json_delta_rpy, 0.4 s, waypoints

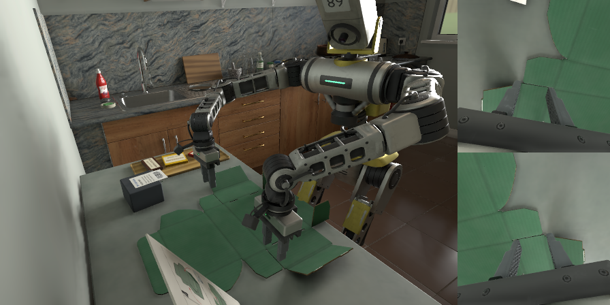R 520 -169 66, 0 8 -100, -12 -99 -8, 44. L 565 188 67, -2 -8 -100, -13 -99 8, 44. Base. Camera 921 542 549, -51 -75 -42, -81 59 -6

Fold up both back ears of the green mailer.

{"right": {"position": {"x": 4.8, "y": 0.4, "z": -6.8}, "rotation": {"roll": -0.1, "pitch": -0.2, "yaw": -0.5}}, "left": {"position": {"x": 5.6, "y": -0.9, "z": -7.5}, "rotation": {"roll": 0.0, "pitch": -0.4, "yaw": 0.0}}}
